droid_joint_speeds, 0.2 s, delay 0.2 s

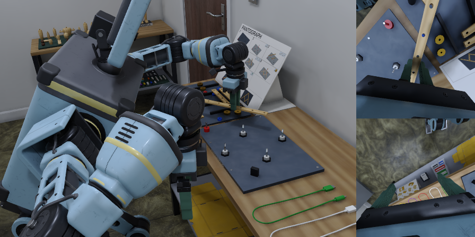R joints 147 81 -81 125 -67 114 -130, 349 -384 231, 0 -1 -100, 0 100 -1, 110. L joints 117 53 -78 103 89 -99 18, 518 286 88, -1 0 -100, 53 85 0, 19. Torso joints 338. Base. Camera 386 -996 744, -6 88 -48, 100 3 -8

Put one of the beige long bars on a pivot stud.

[0.00, 0.00, 0.00, 0.00, 0.00, 0.00, 0.00, 0.00, -0.01, -0.44, -0.02, -0.36, -0.11, 0.02, 0.45, 1.00, 0.000, 0.000, 0.000, 0.00]
